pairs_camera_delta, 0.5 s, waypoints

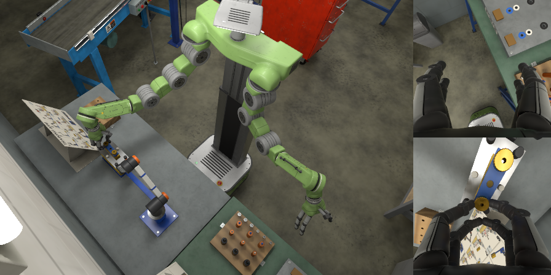R -558 27 1489, -4 51 86, -29 82 -50, 21, tips 18 -18 146, 18 18 147, -18 6 142, -18 -6 142. L 477 383 1239, 20 83 53, -93 33 -18, 126, tips 18 74 147, 18 -74 147, -18 -74 147, -18 74 147. Base. Camera 1505, 4 -51 -86

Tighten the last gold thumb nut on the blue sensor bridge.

R: position x=+14 y=-10 z=+6 rotation rx=-2.2 ry=+32.3 rz=+54.2 grip=-15 thumb thumb_x=+0 thumb_y=+14 thumb_z=-5 index index_x=+0 index_y=-21 index_z=-8 middle middle_x=+0 middle_y=-5 middle_z=-2 ring ring_x=+0 ring_y=+5 ring_z=-2 | L: position x=+0 y=+0 z=+0 index index_x=+0 index_y=+0 index_z=+0 middle middle_x=+0 middle_y=+0 middle_z=+0 | base forward=+0 left=+0 turn_left=+0.0
